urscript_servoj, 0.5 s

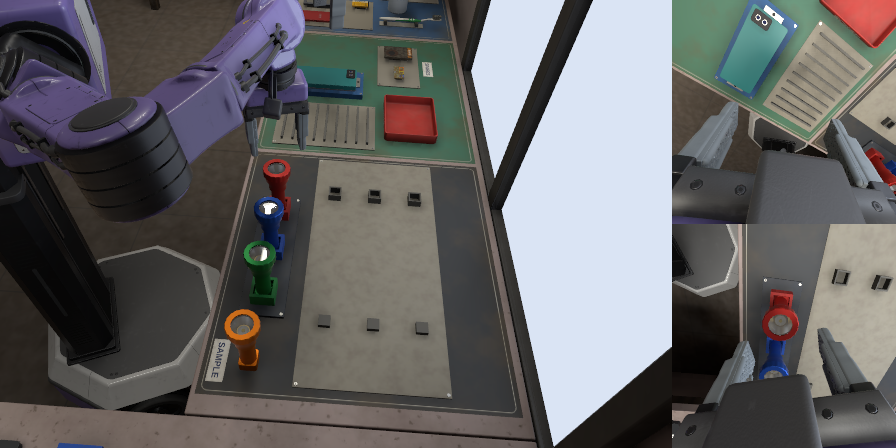R joints 136 67 52 131 75 100 123, 379 -236 178, 0 0 -100, 100 -10 0, 70. L joints 137 -3 25 70 8 -83 50, 581 82 230, 0 0 -100, 0 -100 0, 94. Torso joints 682. Base. Camera 224 -873 722, 26 60 -75, 94 -35 4
servoj([2.3749, 1.1615, 0.8993, 2.2947, 1.3081, 1.7396, 2.1467]) # right
rq_move(65) # right
servoj([2.3863, -0.0489, 0.4443, 1.2171, 0.1326, -1.4471, 0.8792]) # left
rq_move(0) # left
set_torso([0.682])
set_base([0.000, 0.000, 0.0000])

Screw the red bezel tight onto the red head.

servoj([2.4314, 1.1395, 0.9174, 2.2063, 1.3465, 1.8226, 2.0367]) # right
servoj([2.3874, -0.0488, 0.4444, 1.2183, 0.1324, -1.4464, 0.8793]) # left
set_base([0.000, 0.000, 0.0002])
